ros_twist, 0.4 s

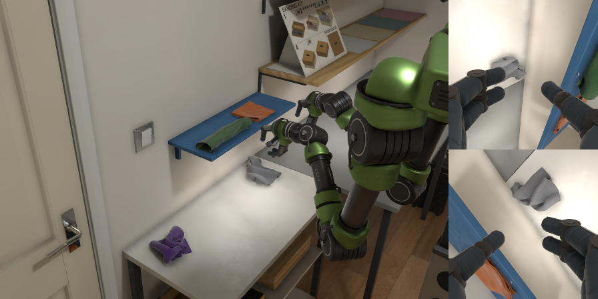R 577 -309 337, 56 -17 -81, -69 45 -57, 40, tips 0 -29 146, 12 28 146, -12 28 146. L 572 -88 323, 62 -23 -75, 77 2 64, 38, tips 0 28 146, 12 -27 147, -12 -27 147. Camera -189 1071 1093, 55 -67 -50, -76 -64 1

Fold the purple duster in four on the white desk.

right_twist: {linear: {x: -0.063, y: 0.032, z: -0.062}, angular: {x: 0.31, y: -0.10, z: -0.10}}
right_gripper: {position: 0.040}
right_thumb: {thumb_x: 0.000, thumb_y: 0.000, thumb_z: 0.000}
right_index: {index_x: 0.000, index_y: 0.000, index_z: 0.000}
right_middle: {middle_x: 0.000, middle_y: 0.000, middle_z: 0.000}
left_twist: {linear: {x: -0.028, y: 0.090, z: -0.074}, angular: {x: 0.12, y: -0.24, z: -0.09}}
left_gripper: {position: 0.041}
left_thumb: {thumb_x: 0.000, thumb_y: 0.000, thumb_z: 0.000}
left_index: {index_x: 0.000, index_y: 0.000, index_z: 0.000}
left_middle: {middle_x: 0.000, middle_y: 0.000, middle_z: 0.000}
